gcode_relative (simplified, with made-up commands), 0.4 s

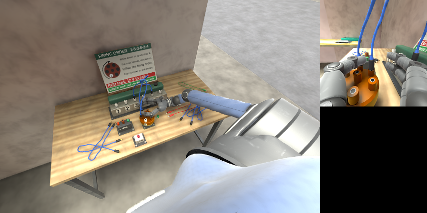R 682 -343 127, 36 93 -1, 93 -36 -3, 54, tips 0 -31 171, 15 46 177, -15 46 177. Base. Head -38 50. Camera 118 -60 899, 50 -39 -77, -62 -78 0

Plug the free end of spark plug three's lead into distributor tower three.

G91 G1 X-13.6 Y-31.2 Z26.1 A-4.6 B1.3 C0.0 S79.2
M100 (thumb) 0.0 -4.9 -1.8
M100 (index) 0.0 -2.5 -0.6
